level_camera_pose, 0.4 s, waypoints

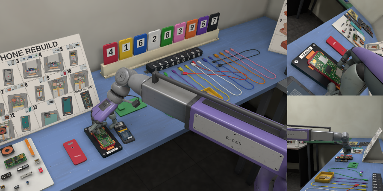R -121 826 790, 0 100 0, -83 0 -56, 23, tips 17 19 106, 16 77 105, 7 36 87, -9 31 78, -19 33 69. Base. Camera 851, 2 63 78, 100 -3 0
R470706448500600500417500444023t500500500i500500500m500500500r500500500l500500500 B500500500

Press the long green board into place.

R474708447503600502417504444022t499500500l501500501
